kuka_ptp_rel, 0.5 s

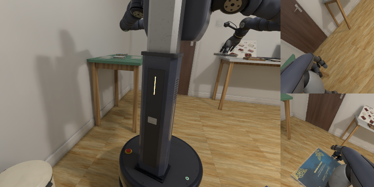R joints 46 68 -52 120 62 -55 42, 499 -231 900, -2 25 -97, 98 21 3, 96, tips 18 -19 120, 24 129 111, 4 108 125, -12 104 123, -37 121 88. L joints 69 52 -75 121 45 -81 68, 518 180 910, 0 0 -100, -100 0 0, 44, tips 15 -6 125, 15 -87 125, 6 -44 74, -10 -40 66, -21 -39 60. Torso joints 650. Base. Camera -724 -235 956, 82 46 -34, 50 -87 4

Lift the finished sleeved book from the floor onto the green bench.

R: PTP_REL {A1 -0.05, A2 0.16, A3 0.05, A4 0.23, A5 -0.05, A6 0.03, A7 0.13}
L: PTP_REL {A1 0.02, A2 0.09, A3 0.02, A4 0.24, A5 -0.03, A6 -0.09, A7 0.11}
L: GRIP(43.7)
SET_base({forward 57.7, left 0.7, turn_left 1.48})
